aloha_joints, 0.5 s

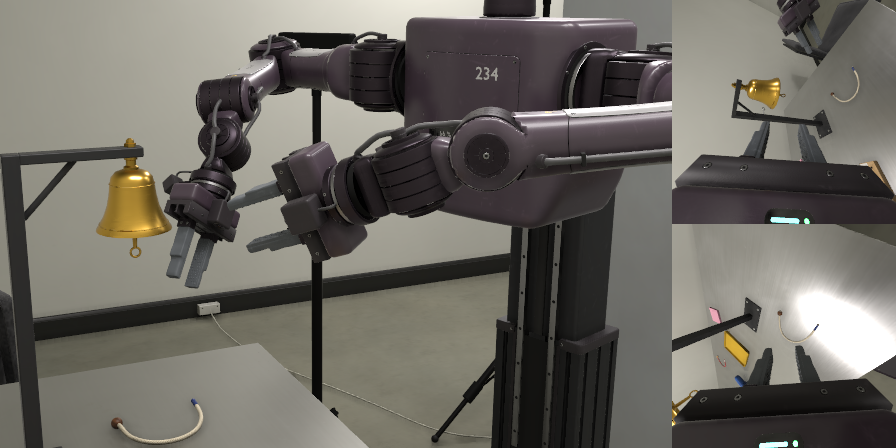R joints 90 100 -99 138 -48 -15 18, 414 -280 186, 53 23 -82, -81 -16 -57, 32. L joints 96 61 -101 115 -15 18 4, 515 15 334, 26 -90 -35, -28 28 -92, 40. Torso joints 816. Base. Camera 1087 778 567, -66 -72 -24, -74 67 0
[1.668, 1.058, -1.760, 2.009, -0.263, 0.314, 0.070, 0.36, 1.567, 1.737, -1.736, 2.417, -0.844, -0.256, 0.323, 0.29, 0.816, 0.000, 0.000, 0.000]

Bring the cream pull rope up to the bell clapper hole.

[1.332, 0.974, -1.753, 2.056, 0.179, 0.009, 0.213, 0.36, 1.465, 1.358, -1.794, 2.174, -0.917, -0.239, 1.020, 0.29, 0.817, 0.000, 0.000, 0.000]
